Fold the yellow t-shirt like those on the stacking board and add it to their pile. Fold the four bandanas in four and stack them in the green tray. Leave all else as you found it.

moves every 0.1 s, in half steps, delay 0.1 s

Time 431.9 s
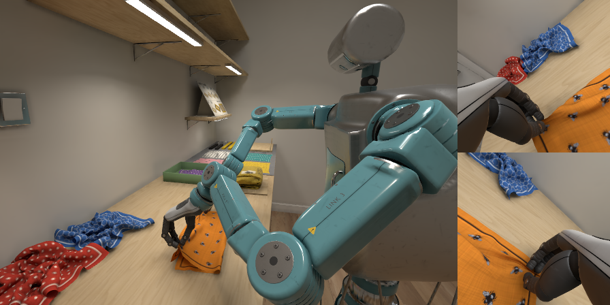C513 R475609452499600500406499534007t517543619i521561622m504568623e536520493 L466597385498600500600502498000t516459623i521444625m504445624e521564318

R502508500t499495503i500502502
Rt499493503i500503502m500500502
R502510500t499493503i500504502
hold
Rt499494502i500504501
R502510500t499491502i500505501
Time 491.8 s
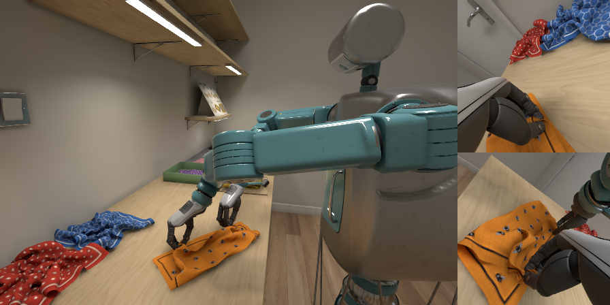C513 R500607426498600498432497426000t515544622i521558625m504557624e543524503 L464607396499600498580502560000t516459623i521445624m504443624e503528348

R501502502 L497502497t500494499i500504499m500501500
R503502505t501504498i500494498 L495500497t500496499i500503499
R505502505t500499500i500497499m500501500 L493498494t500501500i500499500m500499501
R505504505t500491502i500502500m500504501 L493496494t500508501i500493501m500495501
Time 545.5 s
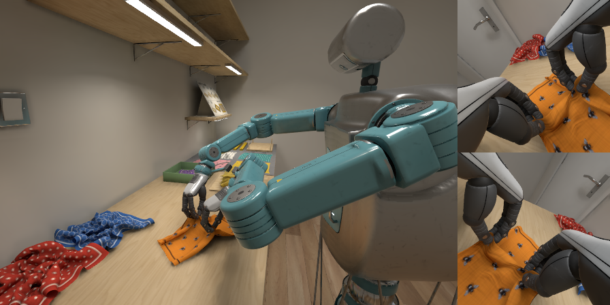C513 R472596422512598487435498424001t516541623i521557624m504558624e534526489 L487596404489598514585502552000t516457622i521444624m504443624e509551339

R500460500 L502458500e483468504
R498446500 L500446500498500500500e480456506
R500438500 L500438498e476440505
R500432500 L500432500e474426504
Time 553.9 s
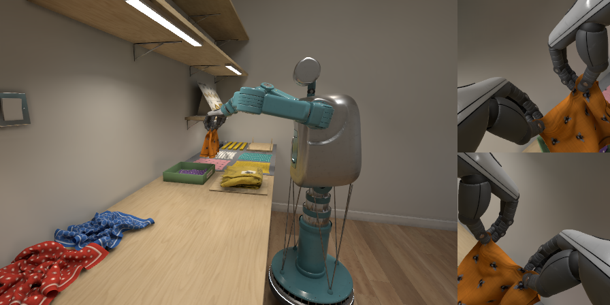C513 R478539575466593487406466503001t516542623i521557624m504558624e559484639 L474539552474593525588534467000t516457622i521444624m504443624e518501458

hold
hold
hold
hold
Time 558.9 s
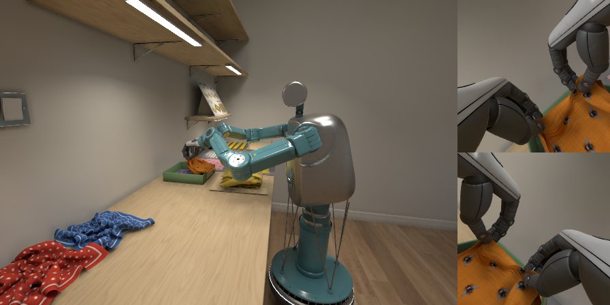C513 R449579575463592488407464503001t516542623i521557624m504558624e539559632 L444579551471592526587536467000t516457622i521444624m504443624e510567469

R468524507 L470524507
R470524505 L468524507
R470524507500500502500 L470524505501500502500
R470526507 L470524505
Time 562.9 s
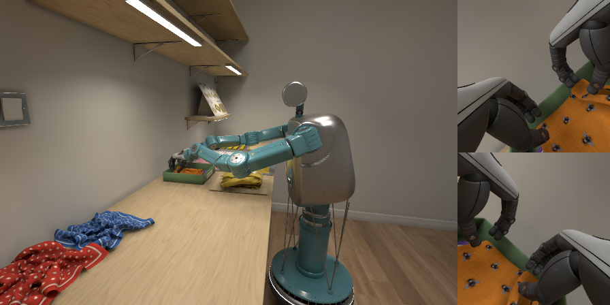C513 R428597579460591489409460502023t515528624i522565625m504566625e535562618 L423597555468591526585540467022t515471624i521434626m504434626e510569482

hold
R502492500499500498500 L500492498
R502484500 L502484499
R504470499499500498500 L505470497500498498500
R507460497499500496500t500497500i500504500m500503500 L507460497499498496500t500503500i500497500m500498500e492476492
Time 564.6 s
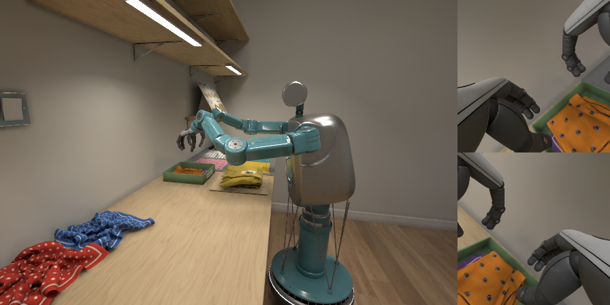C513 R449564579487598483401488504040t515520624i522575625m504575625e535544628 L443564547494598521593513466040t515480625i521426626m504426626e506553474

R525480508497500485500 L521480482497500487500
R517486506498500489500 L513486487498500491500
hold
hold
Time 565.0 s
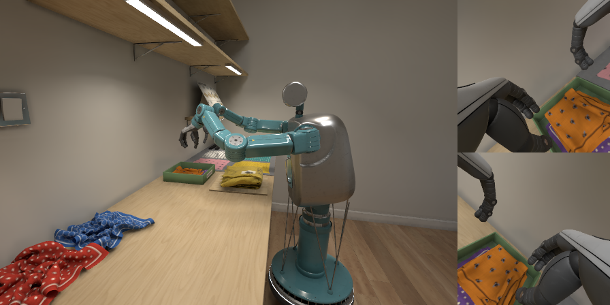C513 R454560580496598481400497504041t515519624i522575625m504575625e535541630 L447560543502598519594505466042t515482624i521425626m504425626e505548473

R500502500
hold
hold
B500502500
B500507500
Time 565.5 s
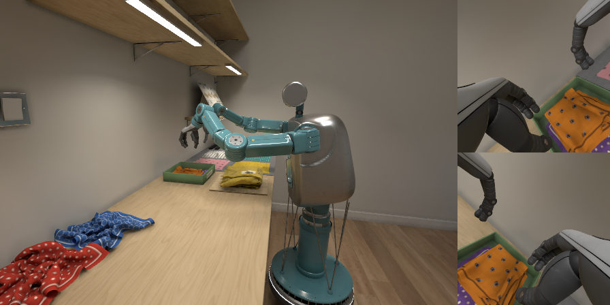C513 R455560580496598481400497504041t515519624i522575625m504575625e535541630 L447560543502598519594504466042t515482624i521425626m504425626e505548473

L500500498 B500514500
L501500496500500498500 B500521500
B500529500
B500535500
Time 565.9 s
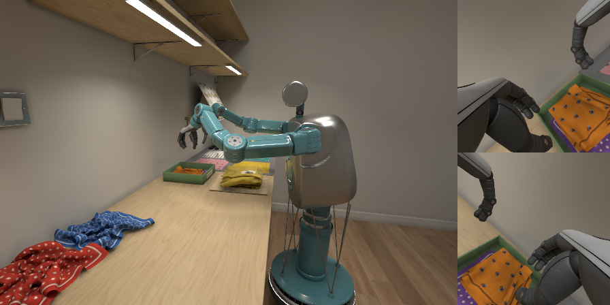C513 R453560574496598481400497504041t515519624i522575625m504575625e534541624 L446560537503598519594504466042t515482624i521425626m504425626e504548467

L499500498 B500541500
B500547500
B500553500
B499557500
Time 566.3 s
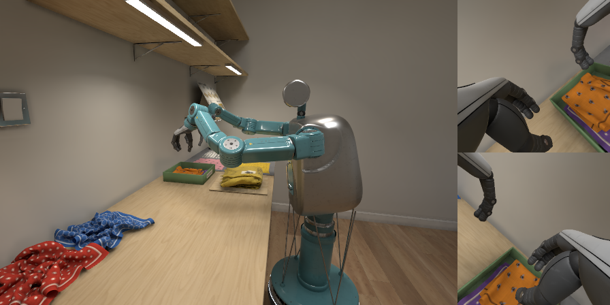C513 R450560558496598481400497504041t515519624i522575625m504575625e531541607 L443560521503598519594504466042t515482624i521425626m504425626e501548450

B499561500
B500564500
B500567500
B500569500
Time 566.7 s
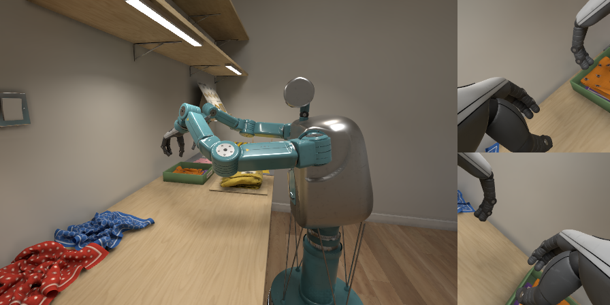C513 R444560528496598481400497504041t515519624i522575625m504575625e526541581 L437560491503598519594504466042t515482624i521425626m504425626e496548424

B500571500
B500571500
B500571500
B500570500
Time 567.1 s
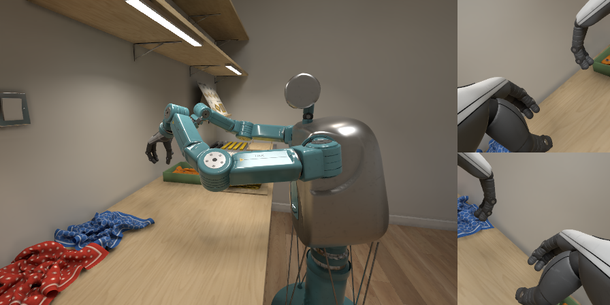C513 R438560497496598481400497504041t515519624i522575625m504575625e520541550 L431560460503598519594504466042t515482624i521425626m504425626e490548393

B499568500
B499566500
B500563500
B500559500
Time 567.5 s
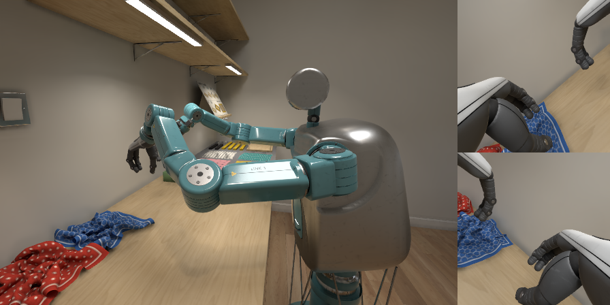C513 R433560468496598481400497504041t515519624i522575625m504575625e514541521 L425560431503598519594504466042t515482624i521425626m504425626e484548364

B500554500
B500549500
B500544500
B500538500
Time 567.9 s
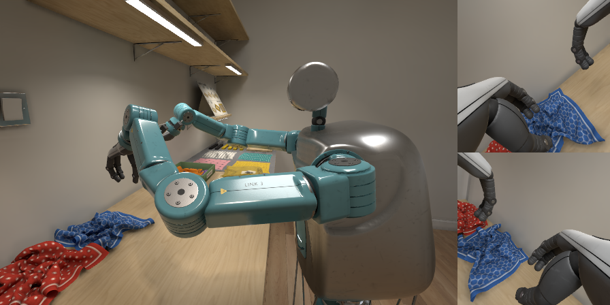C513 R428560445496598481400497504041t515519624i522575625m504575625e509541497 L420560408503598519594504466042t515482624i521425626m504425626e479548340

B500531500
B500524500
B500517500
B500510500
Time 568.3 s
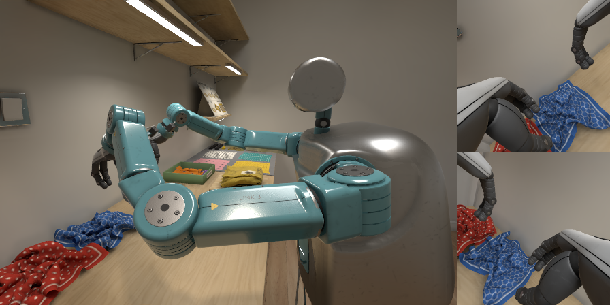C513 R425560433496598481400497504041t515519624i522575625m504575625e506541483 L418560395503598519594504466042t515482624i521425626m504425626e476548326

hold
hold
R502514500502504499500t500498500i500501500m500501500
R503532497506508499500
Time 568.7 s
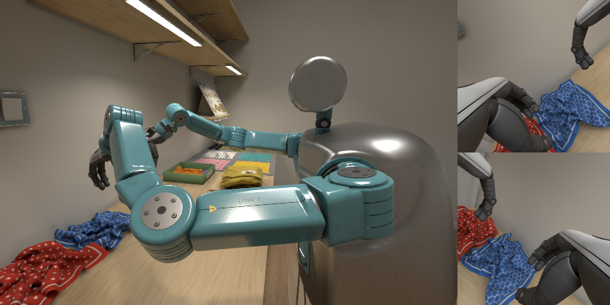C513 R425560431496598481400497504041t515519624i522575625m504575625e506541480 L418560394503598519594504466042t515482624i521425626m504425626e476548323

R503556495511512498500
R505572495513516497500
R505582495513518497500
R505584495515518497500
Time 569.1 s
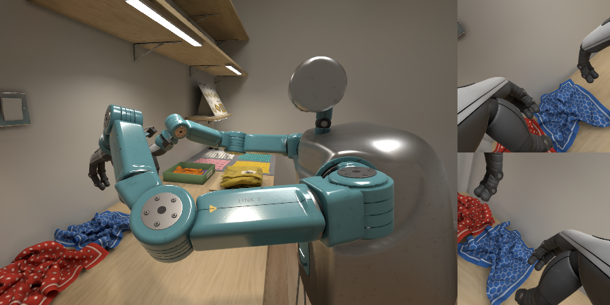C513 R426573431496599489401498514044t515518624i522576625m504576625e506545479 L418560394503598519594504466042t515482624i521425626m504425626e476548323

R503584497515518497500
R501582496513516497500e495526478
R500582498509510498500e497528485
R500578500504504499500e504532493
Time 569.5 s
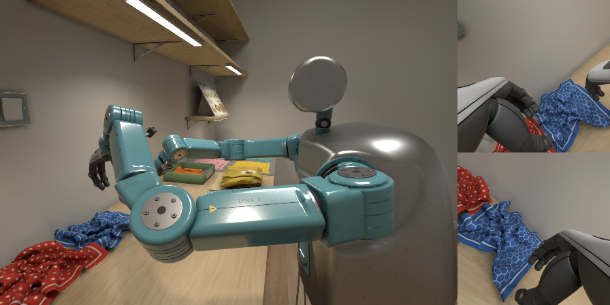C513 R427590430497600499403498526044t515517624i522576625m504576625e505551475 L418560394503598519594504466042t515482624i521425626m504425626e476548323

R500564500
R500544500
R500524498
R500508500
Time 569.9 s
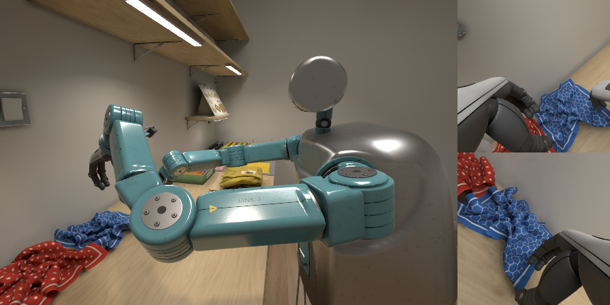C513 R427602430498600500404498526044t515517624i522576625m504576625e505557474 L418560394503598519594504466042t515482624i521425626m504425626e476548323

hold
hold
R498510500
R498520500
R499526498500502500500
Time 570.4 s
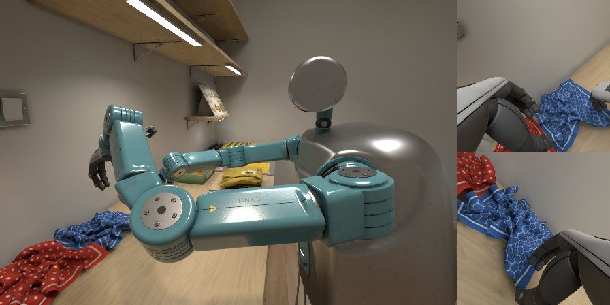C513 R426603430498600500404498526044t515517624i522576625m504576625e506558474 L418560394503598519594504466042t515482624i521425626m504425626e476548323

R496524499
R496516499
hold
hold
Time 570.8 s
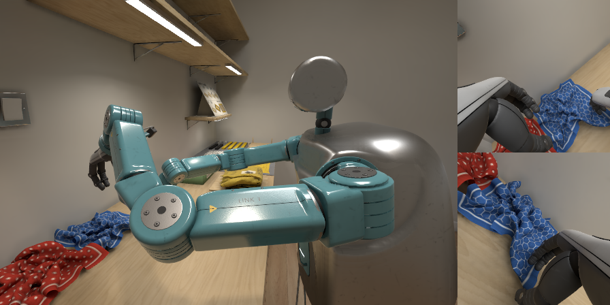C513 R426608430498600500404498527044t515517624i522576625m504576625e506560473 L418560394503598519594504466042t515482624i521425626m504425626e476548323

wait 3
R500504500
R500506500
R500508500
R500508500t501502500i499499500
Rt501507500i499495500m500498500
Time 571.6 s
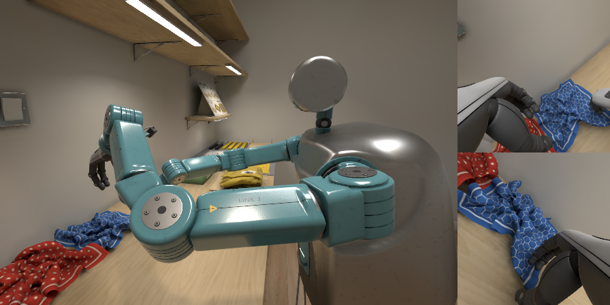C513 R426608430497600500404497527044t514517624i522576625m504576625e506561473 L418560394503598519594504466042t515482624i521425626m504425626e476548323

Rt502514498i499491498m500496499
Rt502519497i500489498m500494499
R500508502t502519496i500489498m500493499
Rt501510498i500494499
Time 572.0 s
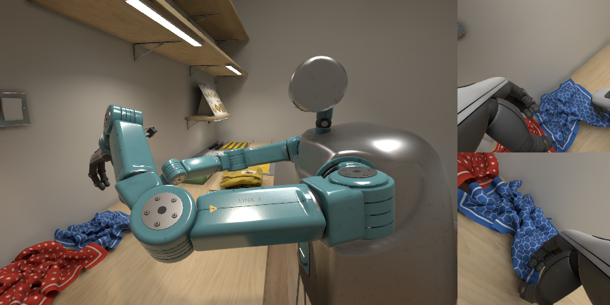C513 R426608430498600500404498527023t516531622i521566624m504571624e506561472 L418560394503598519594504466042t515482624i521425626m504425626e476548323

R502506500t500501500i500498500
Rt499496502i500501501m500498501
Rt499495502i500502501m500499501
R500508500t499495502i500502501
hold
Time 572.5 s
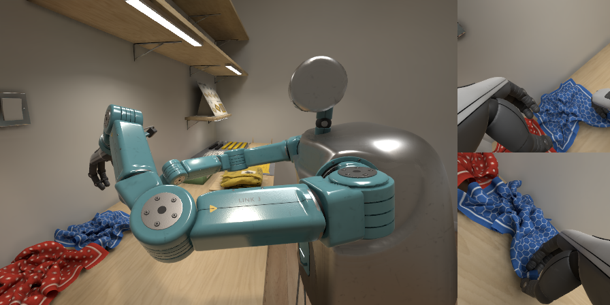C513 R426608430497600500404497527016t516534622i521563624m504566624e506561473 L418560394503598519594504466042t515482624i521425626m504425626e476548323

Rt499495502i500502501
hold
Rt499493502i500503501m500502501
Rt499491502i500505501m500503501
R502508500t499490502i500505501
Rt499489502i501505501m500503501
Rt499489501i501504500
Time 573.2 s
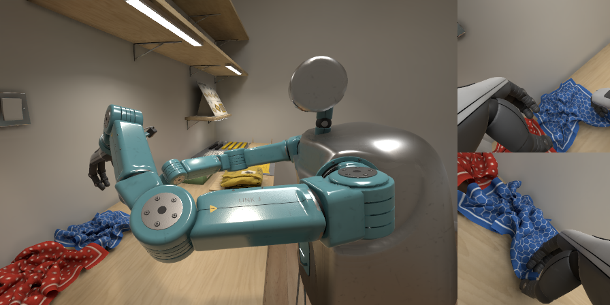C513 R425608430497600500404497527021t515532623i521567625m504568625e506561472 L418560394503598519594504466042t515482624i521425626m504425626e476548323

Rt500488501i501503500m500502500
Rt500489501i500502500
Rt500492501i500498500m500499500
Rt499494502
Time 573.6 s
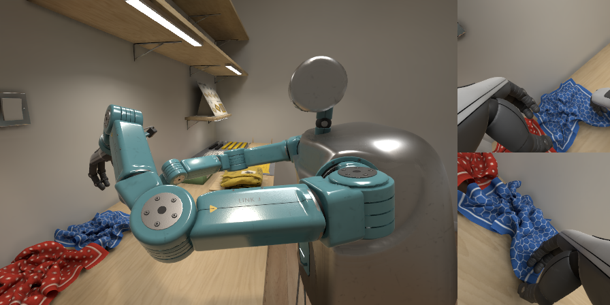C513 R425608430497600500404497527030t515526624i522571625m504570625e506561472 L418560394503598519594504466042t515482624i521425626m504425626e476548323

Ri500497500m500498500
hold
R504508501
hold
R502510500t499500500i500498500
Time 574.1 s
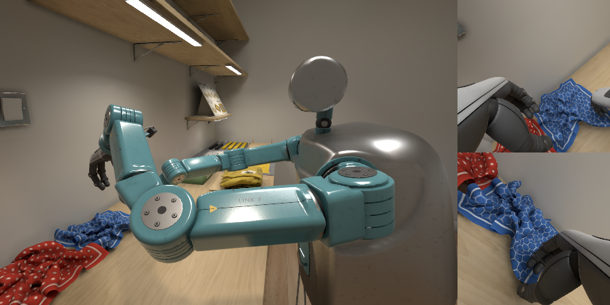C513 R426608430497600500404498527028t515525625i521568626m504568625e506561473 L418560394503598519594504466042t515482624i521425626m504425626e476548323

Rt500507498i499495499m500498499
Rt501514497i499491498m500496499
Rt501517496i499491498m500495499
R500506502502500500500t502518495i500490497m500494499
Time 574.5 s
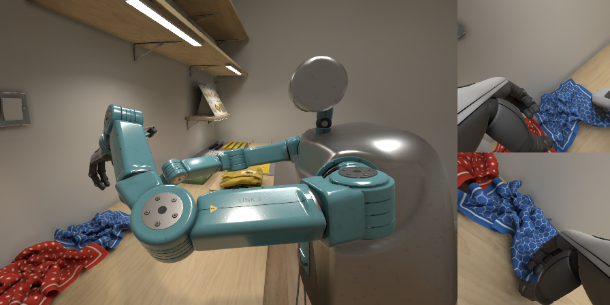C513 R426608430498600500404498527017t515532623i521561624m504566624e506561472 L418560394503598519594504466042t515482624i521425626m504425626e476548323

R500506500t502519493i500488496m500492498
R502506500t502515494i500489496m500493498
R502506500t501512496
Rt501509497i499491498
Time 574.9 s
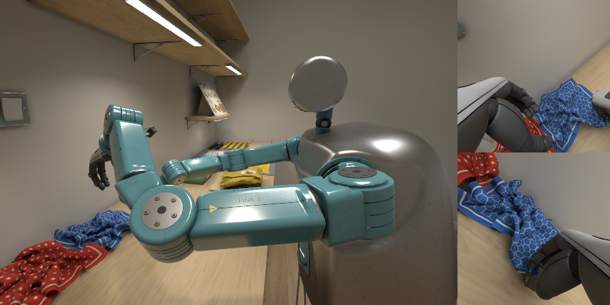C513 R426609430497600501404497527000t517543620i521557623m504558623e506561472 L418560394503598519594504466042t515482624i521425626m504425626e476548323

R500508500t500506498i499493498m500499500
Rt500502500i500495499m500500501
Rt499500501i500497500m500501502
Rt499498501i500499500
Rt499497501
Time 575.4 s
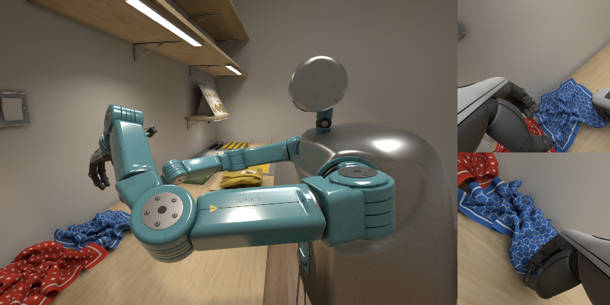C513 R426609430497600501404497527000t516542622i521556624m504558624e506561473 L418560394503598519594504466042t515482624i521425626m504425626e476548323

hold
Rt500497501i500501501m500501501
Rt500496502
Rt500497501
Rt500502500i500498500m500499500
R502508500t501507498i500495498m500497499
Rt501508497i500494498
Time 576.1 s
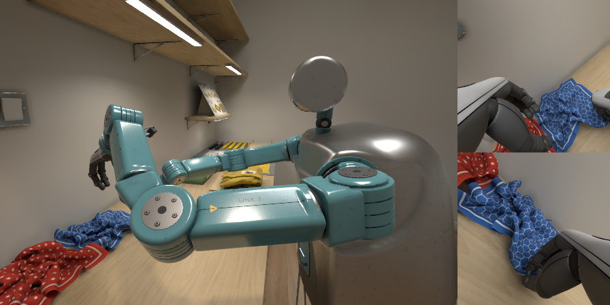C513 R426608430497600501404497527002t516540623i521555624m504558624e506561472 L418560394503598519594504466042t515482624i521425626m504425626e476548323

Ri500494498
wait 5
R502500499
R505496497
R507486497
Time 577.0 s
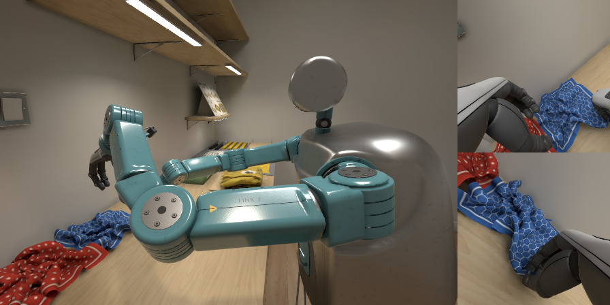C513 R426608430497600501404497527000t516541622i521555624m504556624e506561473 L418560394503598519594504466042t515482624i521425626m504425626e476548323

R509474498
R509468498
R508470500
R509470498
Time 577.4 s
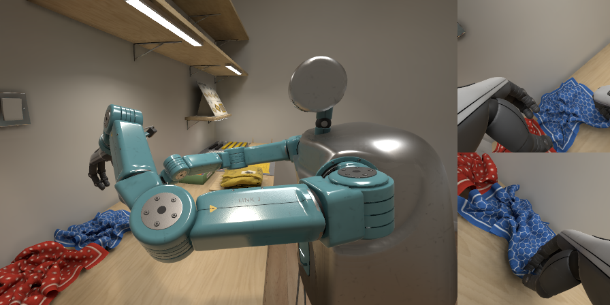C513 R428603429497600501404497527000t516541622i521555625m504556624e506560474 L418560394503598519594504466042t515482624i521425626m504425626e476548323

R509470498
R507476497
R504484499
R502492500
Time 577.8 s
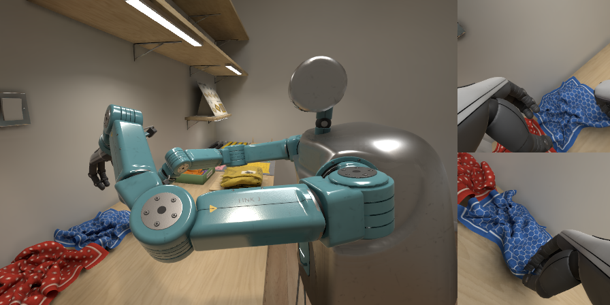C513 R429598429497600501404497527000t516541622i521555625m504556624e506557475 L418560394503598519594504466042t515482624i521425626m504425626e476548323

hold
R500500500
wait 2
R504490501 L502502492502500499500t500503500i500497500m500497500
R507480504501500504500 L504506482507502497500
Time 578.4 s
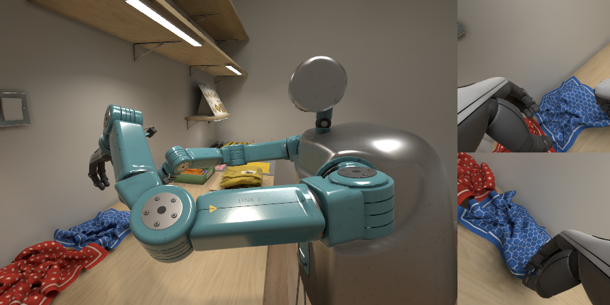C513 R430597429498600501404497527000t516541622i521555625m504556624e506557475 L418560394503598519594504466042t515482624i521425626m504425626e476548323

R513464507503502507500 L509512471513504497500
R519452509502502509500e505478524 L513516462517504496500
R524438510502502511500 L515520454520506494500
R528430513504502511500 L518522449522506493500
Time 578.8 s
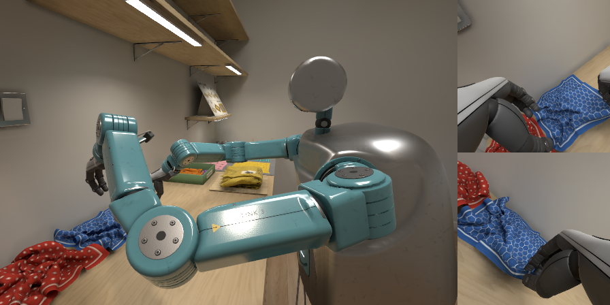C513 R432589431492600502404492528000t516541622i521555625m504556624e506554478 L420562388506596529593505464047t515484624i521422626m504422626e478553316

R530424511505502514500 L522524452524506493500
R531422509505502514500 L524526458525506491500
R531424509505502514500 L524528467525508491500
R531424507505502514500e506462516 L525528473525506491500t500502500i500498500m500498500
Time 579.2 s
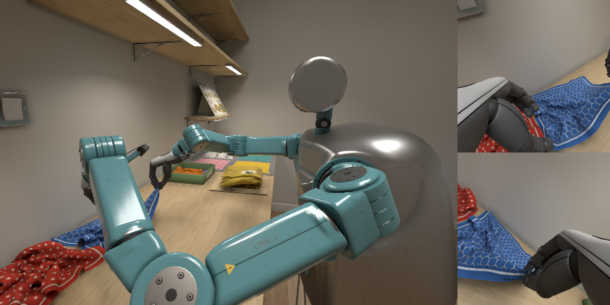C513 R438575433483599505406483529000t516541622i521555625m504556624e508549484 L424567380511590542592507461047t515484624i521422626m504422626e483562303

R534426506505504514500e506460516 L528530478523504491500t500505500i500495500m500495500
R536426504505504514500 L529530482519504488500
R536428504505504514500 L529530489519504488500
R534426504505504514500 L529530490519504488500
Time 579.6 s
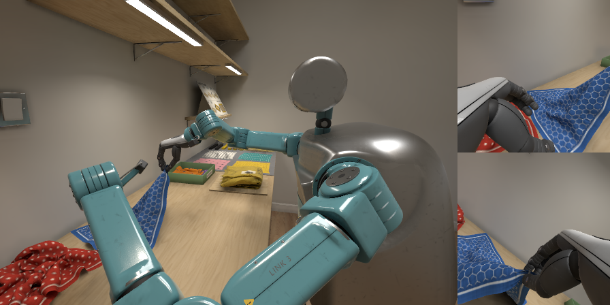C513 R445557434472596509409471530000t516541622i521555625m504556624e509541487 L431573375520580557591507459055t514488624i521418626m504418626e490569295

R537426501505502514500e505454503 L530532493519504488500
R537426499505502514500e513432507 L532532495519504488500
R537428499507504514500e517420506 L534532502521504489500
R539428499505504514500e523416506 L534534506519504490500
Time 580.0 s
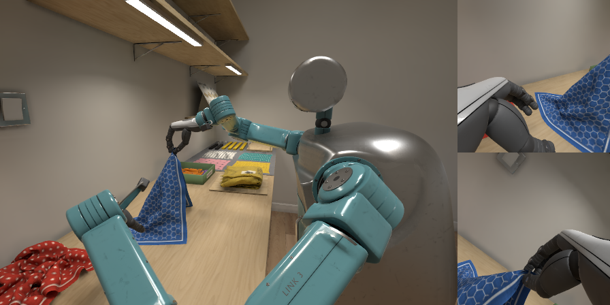C513 R452541435462592513413460530000t516541622i521555625m504556624e511531488 L438579374528569567590505457057t514489624i521418626m504418626e497576291

R540428497505502514500e528416503 L535534510519504490500
R540428497505502514500e531418497 L536532515519504488500
R536438494505502512500e530428495 L535532519517504490500
R530448495504502511500e530440497 L528526519514502491500
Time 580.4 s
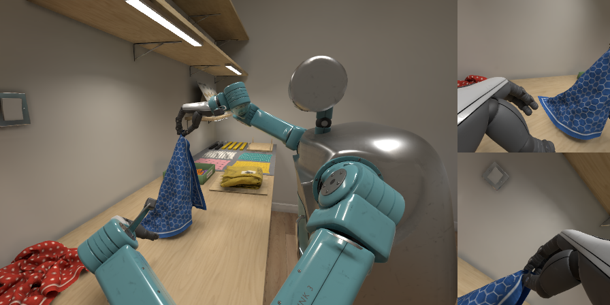C513 R460526434454587518419450531000t516541622i521555625m504556624e516514489 L445585377534557575589505455057t514489624i521418626m504418626e504583289

R522462495503502507500e523456497 L521520515512502495500
R515474497501502504500e517470498 L514514511507502496500
R507488497e509484498 L507508506
R502496500
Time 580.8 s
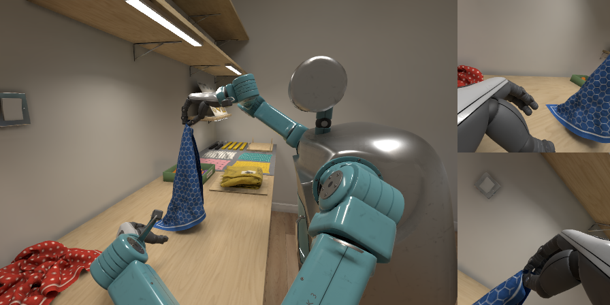C513 R464519434449584519422446531000t516541622i521555625m504556624e521504488 L449589380537550578589504455057t514489624i521418626m504418626e508587289

R500500500
hold
hold
hold
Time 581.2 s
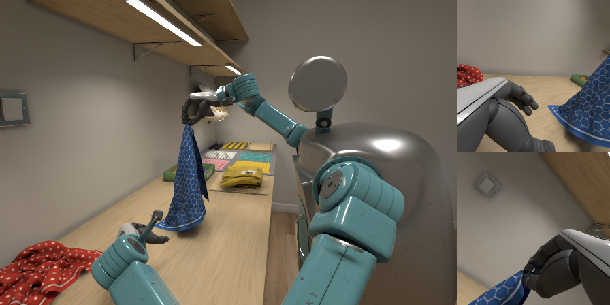C513 R465519434450584519422446531000t516541622i521555625m504556624e522503488 L449589380538550578589504455057t514489624i521418626m504418626e508588290

R500498500 L500496500
R502486499e486512497 L500486500e502490500
R504468499501500502500e479518493 L502470500501500502500e506478508
R504454499e480512489 L502454500e507466512
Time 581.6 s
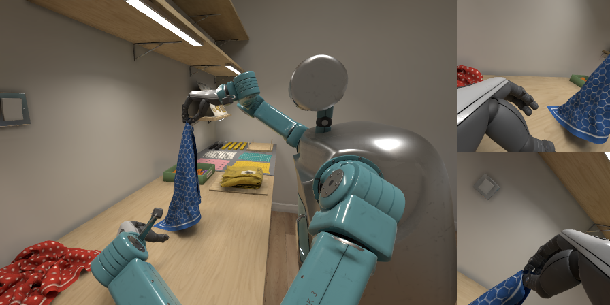C513 R465517434449584519422446531000t516541622i521555625m504556624e521504488 L449587380537550578589504455057t514489624i521418626m504418626e508587290

R504446501e485502486 L502444499e505458514
R500448500e493492488 L500448500e505456514
R498454500e500482490 L500452500e505456512
R500456500e504478493 L500456500e505458512
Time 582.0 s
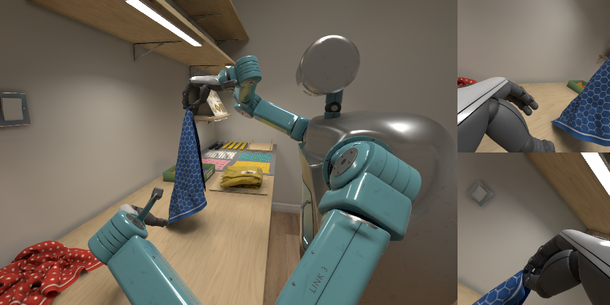C513 R465506434449584520422445531000t516541622i521555625m504556624e518505485 L450576380537550578589505455057t514489624i521418626m504418626e509579292

R500458500e504478493 L500458500e505460512
R498462500e504478493 L500464500e507462512
R496464501e504480493 L500464500e507462514
R496468501e505480495 L498470500e508464516
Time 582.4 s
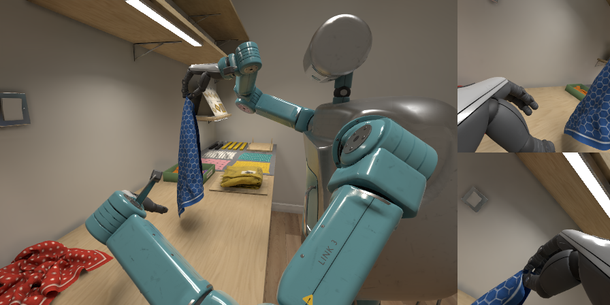C513 R465497433449584520422445530000t516541622i521555625m504556624e519500483 L450567380537550578589505455057t514489624i521418626m504418626e511570294

R496480501e505486497 L498480500498500500500e508472516
L498496501499500498500
R498502500
hold
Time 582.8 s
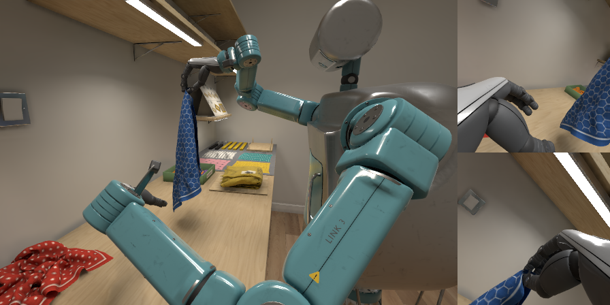C513 R465494434449584520422445530000t516541622i521555625m504556624e519497482 L449564380538550578589504454057t514489624i521418626m504418626e512565297

hold
L502496499
hold
hold
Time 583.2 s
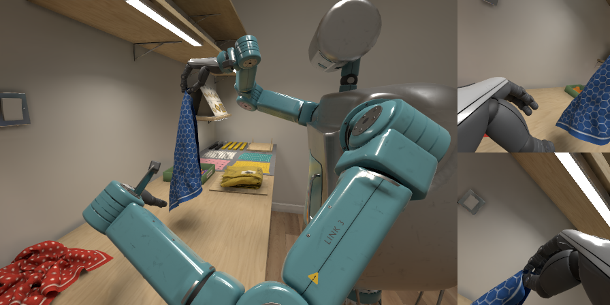C513 R465494434449584520422445531000t516541622i521555625m504556624e519497482 L449564380538550578589504454057t514489624i521418626m504418626e512565297

hold
hold
hold
hold
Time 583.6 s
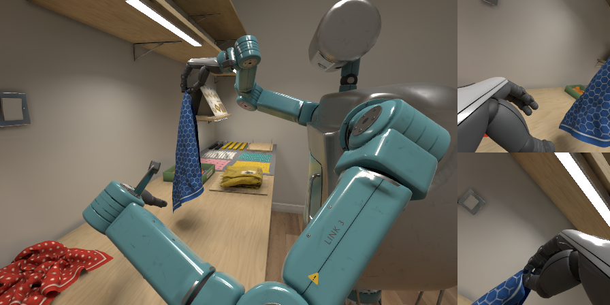C513 R464494434449584520422445531000t516541622i521555625m504556624e519497482 L449564380538550578589504454057t514489624i521418626m504418626e512565297

R500500500499500498500
hold
R500500500500500500500
hold
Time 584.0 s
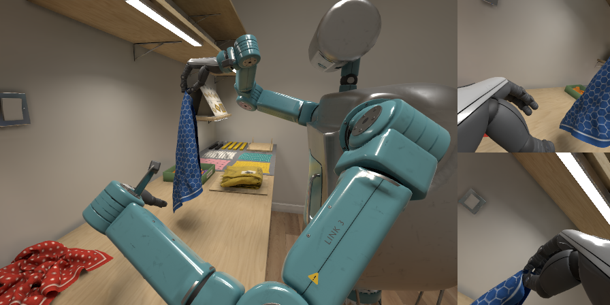C513 R465494434450584520422446531000t516541622i521555625m504556624e519497482 L449564380538550578589504454057t514489624i521418626m504418626e512565297

hold
hold
hold
hold
